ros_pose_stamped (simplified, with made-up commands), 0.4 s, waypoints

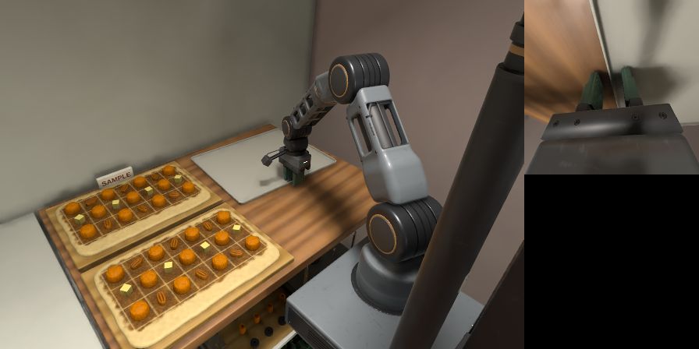R 508 -163 19, -1 0 -100, 100 -7 -1, 31. Base. Camera -134 545 670, 62 -55 -56, -66 -75 1
pose: {position: {x: 0.5081, y: -0.1629, z: 0.0189}, orientation: {x: -0.733, y: -0.680, z: 0.004, w: 0.000}}
gripper: {position: 0.0312}
base: {forward: 0.0000, left: 0.0000, turn_left: 0.000}

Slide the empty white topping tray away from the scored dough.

pose: {position: {x: 0.5081, y: -0.1628, z: 0.0302}, orientation: {x: -0.733, y: -0.681, z: 0.005, w: 0.000}}
gripper: {position: 0.0397}
base: {forward: -0.0001, left: 0.0000, turn_left: 0.000}
